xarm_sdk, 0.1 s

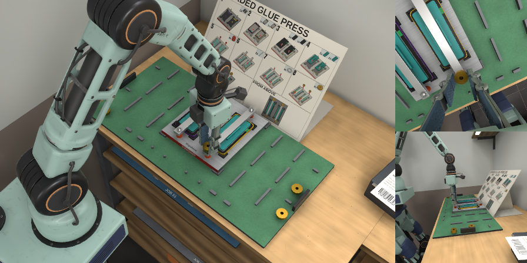R 436 -100 84, 0 0 -100, -36 -93 0, 29. Base. Camera -250 -516 1137, 52 34 -78, 56 -83 1
arm.set_servo_cartesian([435.7, -100.2, 83.8, 180.0, -0.2, -21.0])
arm.set_gripper_position(180)
base.move(0.0, 0.0, 0.0)

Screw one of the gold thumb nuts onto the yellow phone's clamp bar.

arm.set_servo_cartesian([432.9, -99.6, 80.8, 179.5, 0.0, -49.5])
arm.set_gripper_position(128)
base.move(-0.1, 0.2, 0.0)
